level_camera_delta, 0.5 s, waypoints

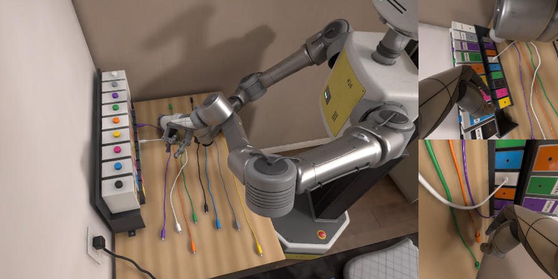R -150 931 815, -20 58 79, -97 0 -25, 11, tips 15 31 134, 17 70 135, 7 47 81, -11 43 71. L -92 771 536, -34 73 -59, 74 -18 -65, 12, tips 15 -31 134, 16 -71 135, 7 -47 80, -11 -44 71. Base. Camera 966, 4 79 61, 100 -4 0

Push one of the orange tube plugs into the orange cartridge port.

R501524500505499501498t500502500i499499500m500501500r500500500 L500500500500500500501t500500500i500501500m500500500r500500500 B500500500
